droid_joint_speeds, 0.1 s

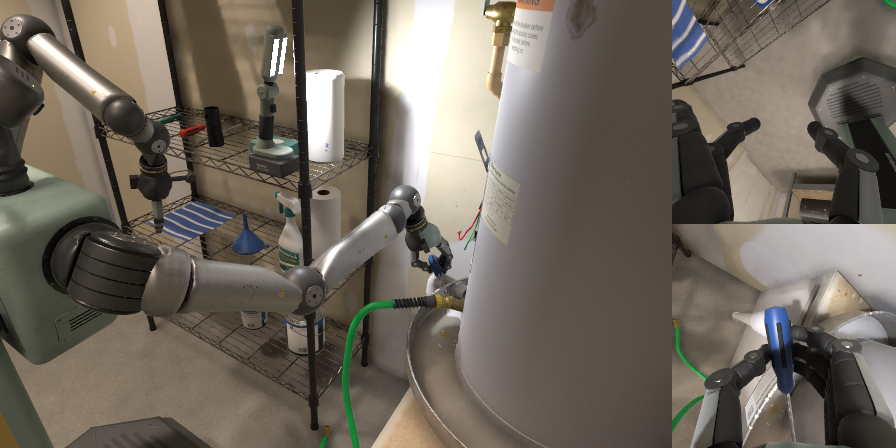R joints 55 21 -3 53 -12 -85 56, 779 -494 684, 33 -32 -89, 47 -76 45, 17, tips 0 -20 145, 23 14 144, 0 15 146, -23 13 145. L joints 147 12 -114 128 -68 41 -108, 368 108 840, 5 30 -95, -53 -80 -28, 55, tips 0 37 145, 23 -101 131, 0 -35 146, -23 -101 131. Torso joints 459. Camera -193 -815 1355, 73 49 -48, 55 -83 0

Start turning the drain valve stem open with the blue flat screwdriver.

[-0.39, 0.25, -0.58, 0.61, 0.22, 0.26, 0.22, 0.98, 0.000, 0.000, 0.000, 0.000, 0.000, 0.000, 0.000, 0.000, 0.000, 0.000, 0.000, 0.000, 0.00, 0.00, -0.01, 0.00, 0.00, 0.00, -0.01, 0.56, 0.000, 0.000, 0.000, 0.000, 0.000, 0.000, 0.000, 0.000, 0.000, 0.000, 0.000, 0.000, 0.000]
